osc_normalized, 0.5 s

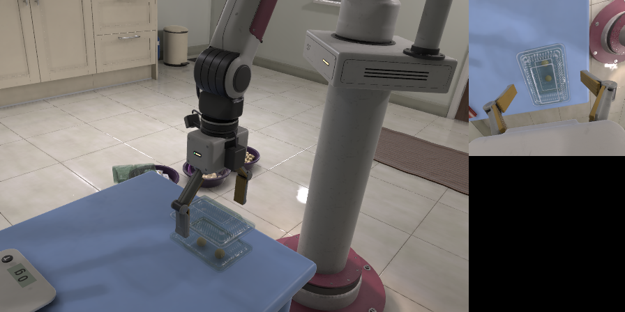R 413 432 605, 0 1 -100, -71 -70 -1, 144. Camera 454 1054 1047, -10 -89 -44, -99 7 8

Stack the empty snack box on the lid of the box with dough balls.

[-0.002, -0.002, 0.442, 0.000, 0.000, 0.000, -1.00]
